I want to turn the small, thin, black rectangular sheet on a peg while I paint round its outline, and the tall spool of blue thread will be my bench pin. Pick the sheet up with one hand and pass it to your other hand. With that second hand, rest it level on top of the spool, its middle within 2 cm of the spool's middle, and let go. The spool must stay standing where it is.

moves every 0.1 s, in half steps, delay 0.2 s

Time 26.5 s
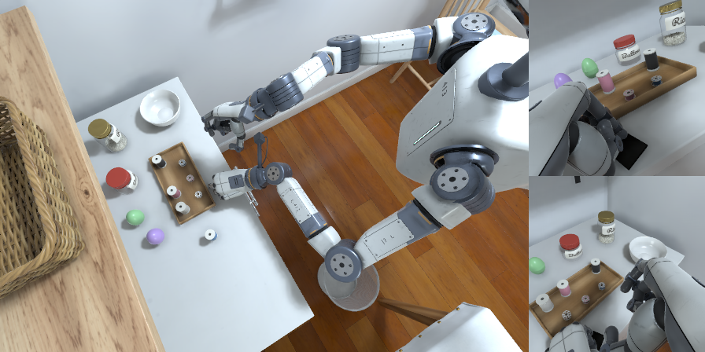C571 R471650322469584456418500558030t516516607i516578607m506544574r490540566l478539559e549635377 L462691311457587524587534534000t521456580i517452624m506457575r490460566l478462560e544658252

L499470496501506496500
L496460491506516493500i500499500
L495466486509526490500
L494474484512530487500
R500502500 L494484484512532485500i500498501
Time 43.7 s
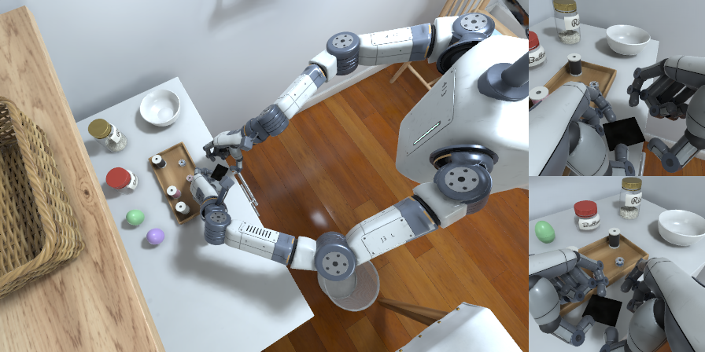C571 R468678319475583450411500545030t515515607i516578607m506543574r490540565l479539559e550637379 L464681313530574561589501455019t517478607i517431608m506456565r490458558l479459552e535645254

R549476550 L502488453500476500500
R544484545 L505492450500470500500
R534490534 L508496448500468500500
R524492525 L508496446500466500500
R515496514 L511498445500464500500
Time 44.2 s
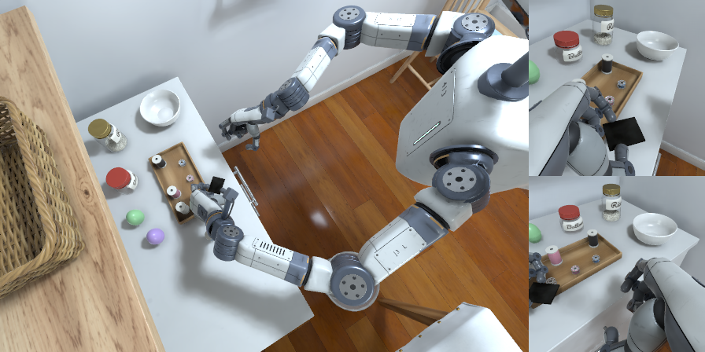C571 R480671332474583450411500545030t515515607i516578607m506544574r490540566l479539559e555635399 L464677301517574565597501474019t517478607i517431608m506456565r490458558l479459552e541643243

R507498506 L510498447500466500500
L510496449501466498500
L510496449501466498500
L512498449498466499500
L511498451498466499500
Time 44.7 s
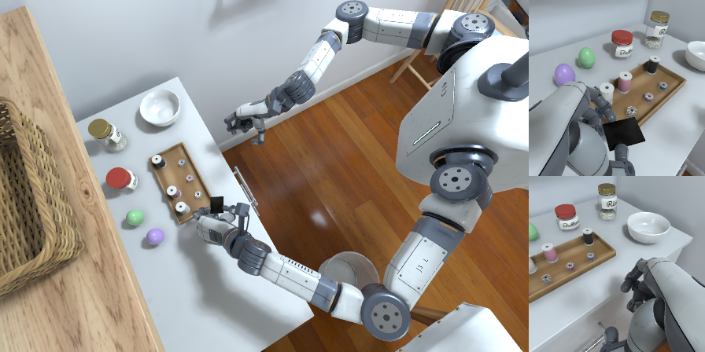C571 R483670334475583450411500545030t515515607i516578607m506544574r490540566l479539559e557635403 L465677287495574567600500507019t517478607i517431608m506456565r490458558l479459552e553637229

L511496451501466498500
L509496451501466498500
L509496451500466500500
L509498453500466500500
L508498456500468500500
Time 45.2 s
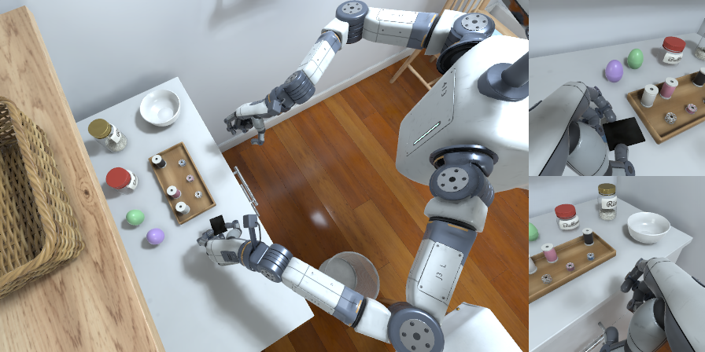C571 R483670334475583450411501545030t515515607i516578607m506544574r490540566l479539559e557635403 L467676273474575561592500539019t517478607i517431608m506456565r490458558l479459552e561629222

L506498460500472500500
L505498466500476500500
L503498472501480498500
L504500478501484498500
L502500486498488499500
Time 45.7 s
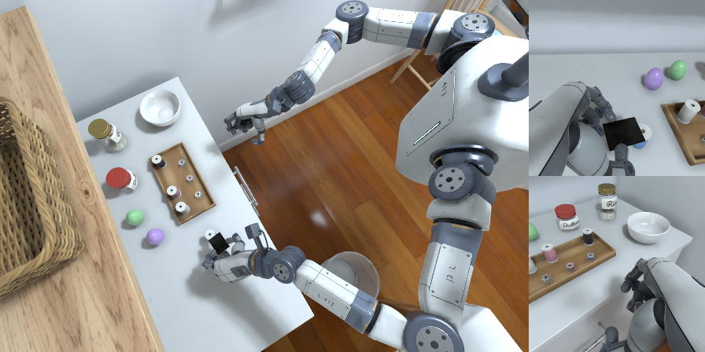C571 R483670334475583450411501545030t515515607i516578607m506544574r490540566l479539559e557635403 L469676261459575552578500562019t517478607i517431608m506456565r490458558l479459552e565625220

L502500492
L501498496500498500500
hold
L500500500t498498499i501506498
hold
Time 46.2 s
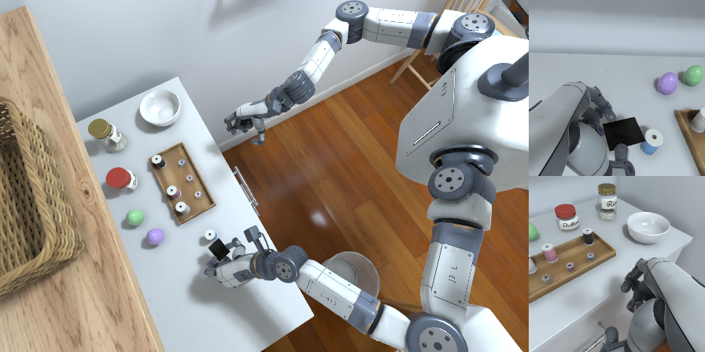C571 R483670334475583450411500545030t515515607i516578607m506544574r490540566l479539559e557635403 L469676258456575548573500568019t517478607i517431608m506456565r490458558l479459552e566624220

L494504507
L488508515499500502500
L478510527499500504500
L470514535e468538520
L467518537497500503500e465536524
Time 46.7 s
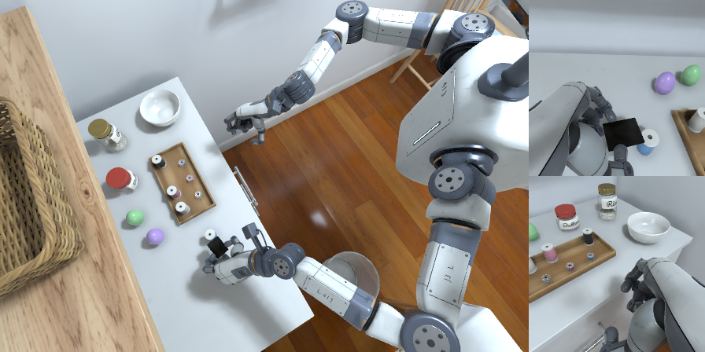C571 R483670334475583450411500545030t515515607i516578607m506544574r490540566l479539559e557635403 L467677260455575548574501568019t516478607i517431608m506456565r490458558l479459552e565626220

L472518534
L481520526499500504500
L490518516
L496514507
hold
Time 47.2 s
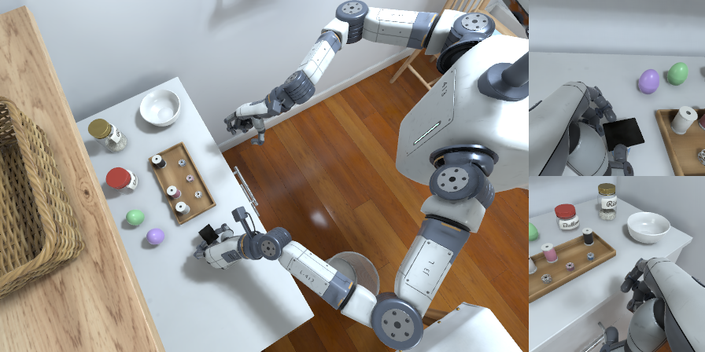C571 R483670334475583450411500545030t515515607i516578607m506544574r490540566l479539559e557635403 L460681269453574547573503568019t516478607i517431608m506456565r490458558l479459552e557635226

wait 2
L500502500t501498498
L500504500
L500506500
L500506500
L500506500
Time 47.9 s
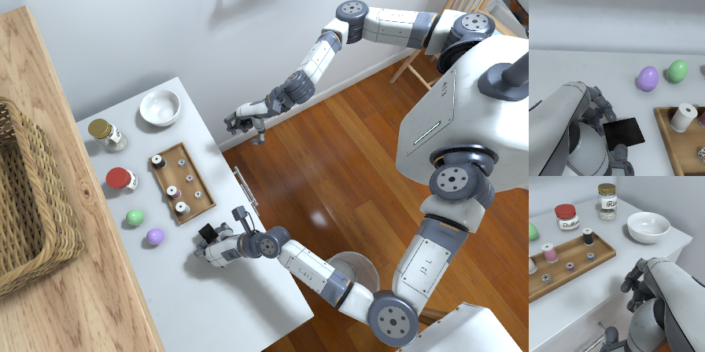C571 R483670334475583450411501545030t515515607i516578607m506544574r490540566l479539559e557635403 L459683269453574547573504568019t517478607i517431608m506456565r490458558l479459552e557636227

L500506500
L500500500
hold
hold
hold
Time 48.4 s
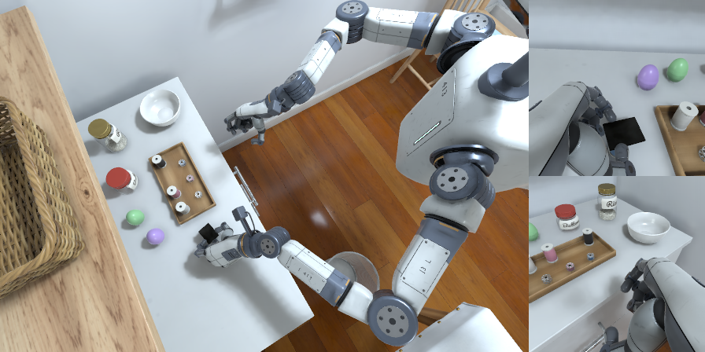C571 R483670334475583450411500545030t515515607i516578607m506544574r490540566l479539559e557635403 L460684269453574547573504568019t518478606i517431609m506456565r490458558l479459552e556637227

hold
hold
Lt499498499i500504498
Lt500499500i500501500
Lt500501500i500499500
Lt500504500i500496500
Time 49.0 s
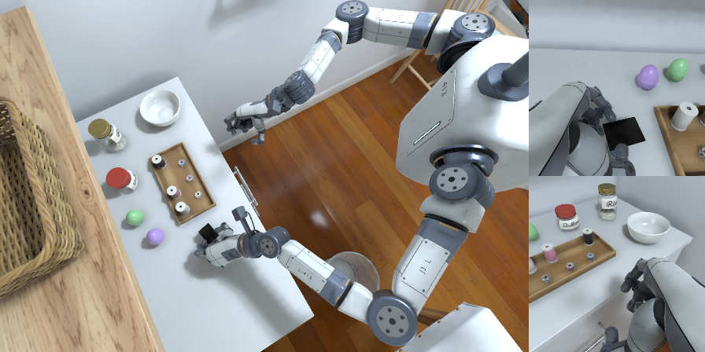C571 R483670334475583450411500545030t515515607i516578607m506544574r490540566l479539559e557635403 L459684269453574547573504568019t518478607i517431608m506456565r490458558l479459552e556637227

Lt498506501i500493500
Lt498509504i498488503m500501504r500500503l500501502
Li498491503m500500506r500500504
Lm500500506r500501503l501503504
Lt499501501i499499501m500500505r500500502l501502503
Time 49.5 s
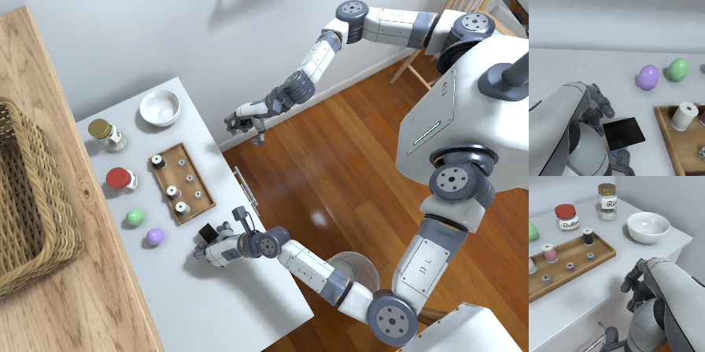C571 R483670334475583450411500545030t515515607i516578607m506544574r490540566l479539559e557635403 L459684269453574547573504568031t516485609i516421610m506456567r490459559l478459553e556637227

Lr500500502l501501503
L502498499r500500502
L505492495m500500501r500500502l500500502
L508482492r500500502
L513472489
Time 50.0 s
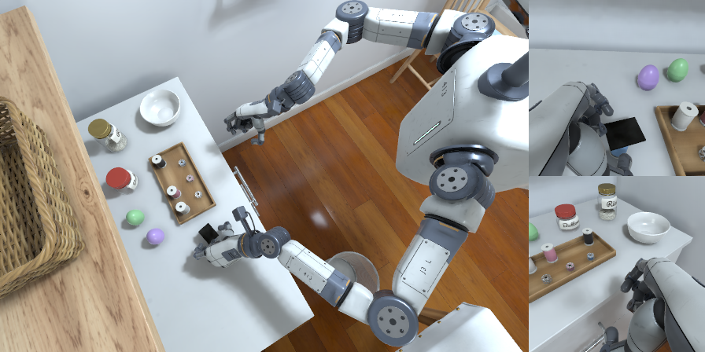C571 R483670334475583450411501545030t515515607i516578607m506544574r490540566l479539559e557635403 L460684269453574547573504568035t515487611i515419612m506456573r490459563l479461558e557637227

L522462487l500499501
L534454490r500501501
L543452493501500498500
L547456496
L545462502
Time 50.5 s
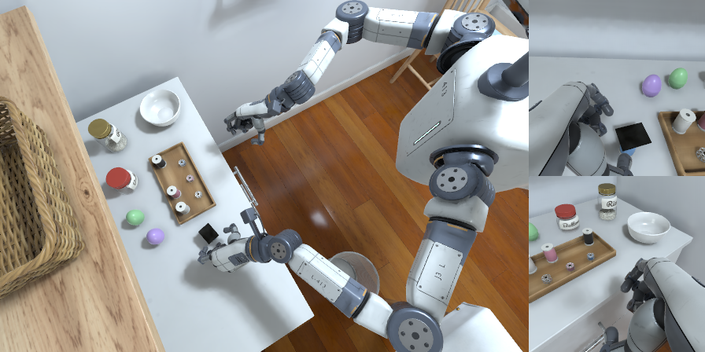C571 R483670334475583450411501545030t515515607i516578607m506544574r490540566l479539559e557635403 L466674266453574547573504568035t515487611i515419612m506456574r490460566l478461559e561630222

L541470503
L534474503
L527480501
L516486500
L508494500
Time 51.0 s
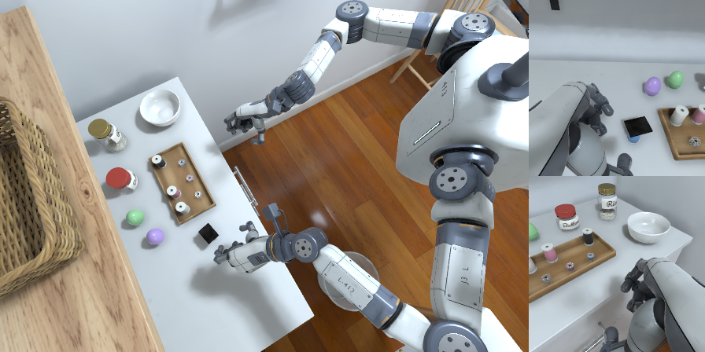C571 R483670334475583450411501545030t515515607i516578607m506544574r490540566l479539559e557635403 L478665267453575547573504568035t515487611i515419612m506456574r490460566l478461559e569618218

hold
hold
hold
hold
hold
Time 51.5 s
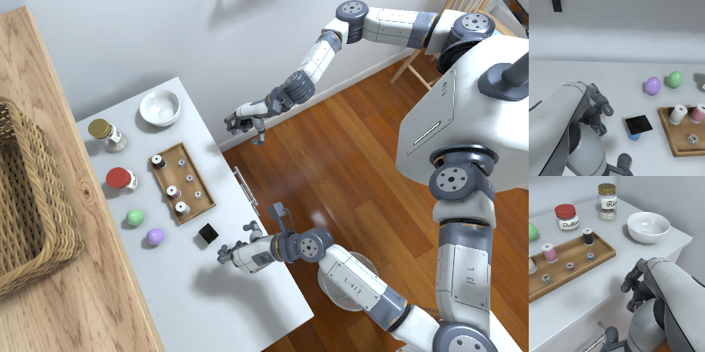C571 R483670334475583450411501545030t515515607i516578607m506544574r490540566l479539559e557635403 L479664267453575547573503568035t515487611i515419612m506456574r490460566l478461559e571616218

hold
hold
hold
hold
hold
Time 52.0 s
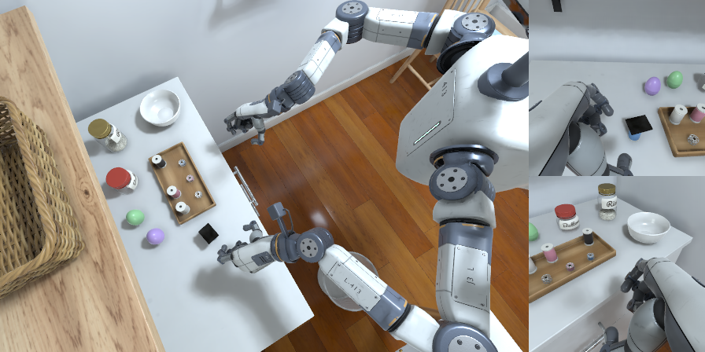C571 R483670334475583450411500545030t515515607i516578607m506544574r490540566l479539559e557635403 L479664267453575547573503568035t515487611i515419612m506456574r490460566l478461559e571616218

done
